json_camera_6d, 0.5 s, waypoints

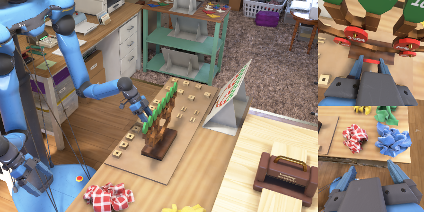R -456 302 1330, 60 70 39, -14 58 -80, 94. L -47 73 1716, 53 80 29, -39 53 -75, 45. Base. Camera 1204, 3 -81 -59
{"right": {"position": [-0.456, 0.302, 1.330], "rotation": [0.787, -0.427, -0.445, -0.142, 0.576, -0.805], "gripper": 0.094}, "left": {"position": [-0.047, 0.073, 1.716], "rotation": [0.752, -0.289, -0.592, -0.389, 0.531, -0.753], "gripper": 0.045}, "base": [0.000, 0.000, 0.000]}

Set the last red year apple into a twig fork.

{"right": {"position": [-0.456, 0.302, 1.330], "rotation": [0.787, -0.427, -0.445, -0.142, 0.577, -0.804], "gripper": 0.094}, "left": {"position": [-0.085, 0.117, 1.612], "rotation": [0.753, -0.288, -0.592, -0.392, 0.526, -0.754], "gripper": 0.035}, "base": [0.000, 0.000, 0.000]}
